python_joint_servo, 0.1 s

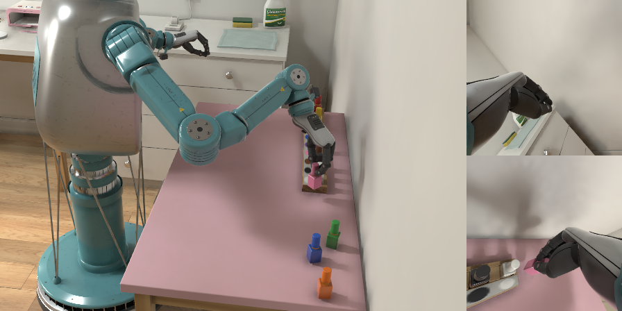R joints 41 60 -17 105 27 -110 84, 498 -518 855, 0 -1 -100, 26 -97 1, 6, tips 16 36 124, 21 53 124, 3 60 126. L joints 19 88 -53 138 -47 -60 118, 476 337 854, 71 1 -71, -71 -1 -71, 0, tips 14 -43 124, 21 -53 125, 4 -49 125. Torso joints 198. Base. Camera -112 -1529 1560, 31 81 -51, 94 -34 3
right.servo_j([0.717, 1.045, -0.294, 1.830, 0.473, -1.917, 1.465])
right.gripper.move(0.006)
right.move_thumb(0.016, 0.036, 0.124)
right.move_index(0.021, 0.053, 0.124)
right.move_middle(0.003, 0.060, 0.126)
left.servo_j([0.340, 1.540, -0.929, 2.404, -0.819, -1.039, 2.059])
left.gripper.move(0.000)
left.move_thumb(0.014, -0.043, 0.124)
left.move_index(0.021, -0.053, 0.125)
left.move_middle(0.004, -0.049, 0.125)
torso.move(0.198)
base.move(0.000, 0.000, 0.000)

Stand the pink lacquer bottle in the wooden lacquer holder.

right.servo_j([0.642, 1.114, -0.280, 1.997, 0.560, -1.926, 1.502])
right.gripper.move(0.000)
right.move_thumb(0.017, 0.050, 0.119)
right.move_index(0.021, 0.047, 0.122)
right.move_middle(0.004, 0.050, 0.121)
left.servo_j([0.339, 1.538, -0.929, 2.402, -0.820, -1.039, 2.059])
left.move_thumb(0.013, -0.045, 0.123)
left.move_index(0.021, -0.051, 0.124)
